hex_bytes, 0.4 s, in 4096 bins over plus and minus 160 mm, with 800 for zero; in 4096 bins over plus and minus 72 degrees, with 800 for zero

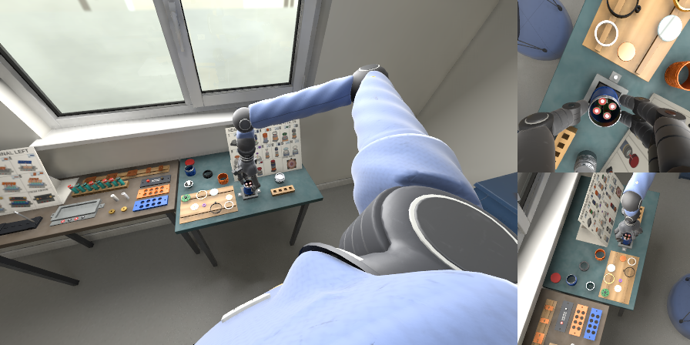R -52 685 568, 0 100 0, -64 0 77, 50, tips 0 -37 177, 15 35 178, -15 36 178. Head -35 46. Camera 761, 0 72 69, 100 0 0

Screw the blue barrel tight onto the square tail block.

7F18078057F87FB385AA2800800800800800800800800800800800
